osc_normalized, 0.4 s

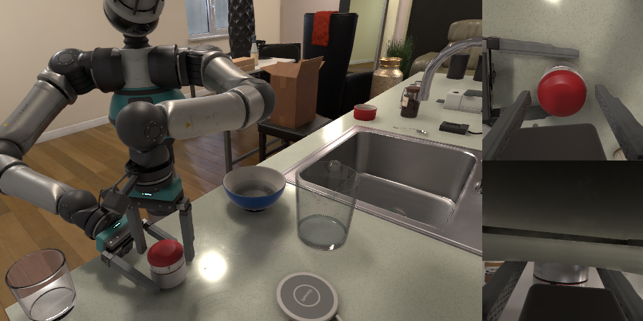R 492 113 19, 47 82 -33, -87 50 0, 80. L 491 111 63, 0 -1 -100, 28 96 -1, 80. Camera 909 235 437, -89 3 -45, 6 100 -4

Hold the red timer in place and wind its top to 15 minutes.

[-0.111, -0.200, 0.115, 0.000, 0.000, 0.000, -1.00, 0.003, -0.001, 0.387, 0.000, 0.000, 0.000, -1.00]
